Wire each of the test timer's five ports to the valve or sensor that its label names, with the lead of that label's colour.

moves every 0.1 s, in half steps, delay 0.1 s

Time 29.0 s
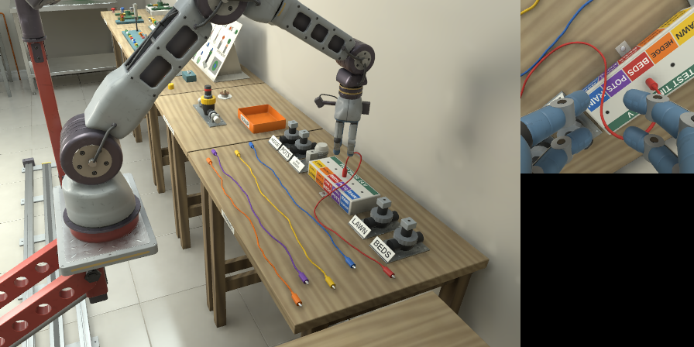C531 R563643525500600500519500598027t518478647i518522647m482522647r482478647e482542494

R516502446498446523500
R514500446496446522500
R516502448494448521500
R516500446492448521500
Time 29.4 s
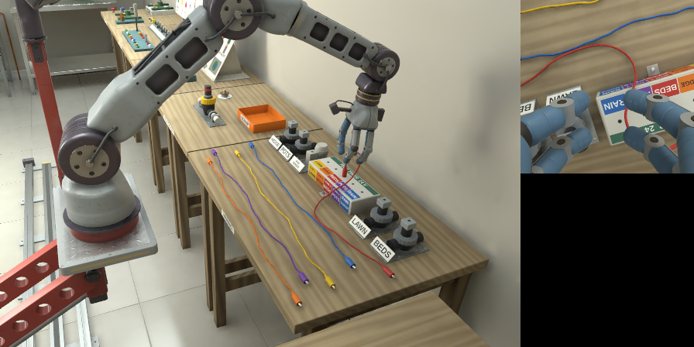C531 R565643513483599497480500598027t518478647i518522647m482522647r482478647e491549490

R517500449490446520500
R517500451488446519500
R516500453487448518500
R516502453485448518500
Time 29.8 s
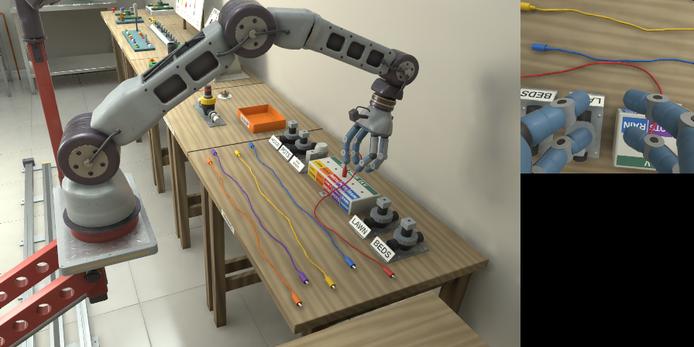C531 R569643502473595482445500583027t518478647i518522647m482522647r482478647e498557490

R516502453484446515500
R515500454482446513500
R515502454479448511500
R515504456477448510500
